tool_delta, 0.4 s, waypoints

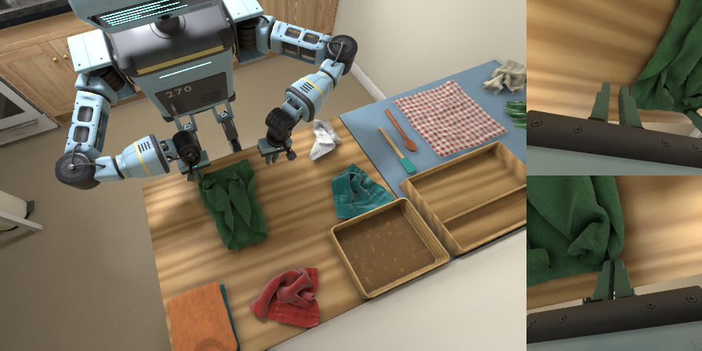R -300 872 474, -4 100 -1, -93 -4 -36, 4. L -12 807 494, -16 99 -5, -92 -17 -37, 14. Base. Camera 1704, -4 88 47, 100 5 0

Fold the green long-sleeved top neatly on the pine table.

R497484498488500499502 L500500500 B500500500
